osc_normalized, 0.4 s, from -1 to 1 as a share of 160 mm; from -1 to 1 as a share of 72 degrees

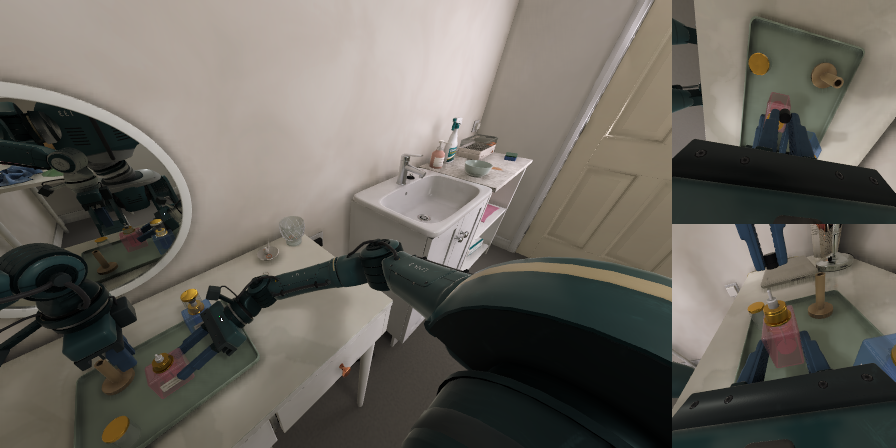R 490 40 45, -6 95 -30, 100 6 0, 44. L 493 98 133, 0 0 -100, 100 6 0, 15. Base. Camera 98 -56 550, 65 -53 -55, -63 -78 0

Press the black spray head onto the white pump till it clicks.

[0.000, 0.000, 0.000, 0.000, 0.000, 0.000, 0.38, -0.026, -0.156, -0.021, 0.000, 0.000, 0.000, 0.99, 0.000, 0.000, 0.000]
